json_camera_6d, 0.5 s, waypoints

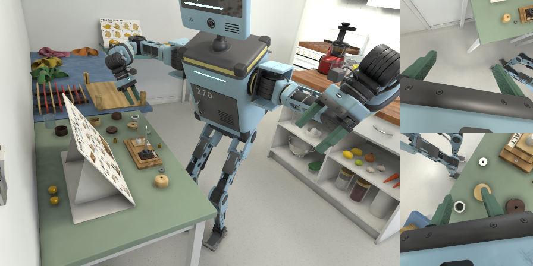R -328 -165 1338, 39 86 32, -28 45 -85, 55. L 270 3 646, -60 71 37, -6 -50 87, 110. Base. Camera 678, 11 -87 -49
{"right": {"position": [-0.328, -0.165, 1.338], "rotation": [0.878, -0.236, -0.416, -0.282, 0.446, -0.849], "gripper": 0.055}, "left": {"position": [0.270, 0.003, 0.646], "rotation": [-0.800, -0.495, -0.339, -0.059, -0.497, 0.866], "gripper": 0.110}, "base": [0.000, 0.000, 0.000]}

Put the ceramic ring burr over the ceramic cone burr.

{"right": {"position": [-0.341, -0.134, 1.407], "rotation": [0.876, -0.237, -0.420, -0.281, 0.455, -0.845], "gripper": 0.055}, "left": {"position": [0.269, 0.004, 0.646], "rotation": [-0.801, -0.494, -0.339, -0.059, -0.497, 0.865], "gripper": 0.110}, "base": [0.000, 0.000, 0.000]}
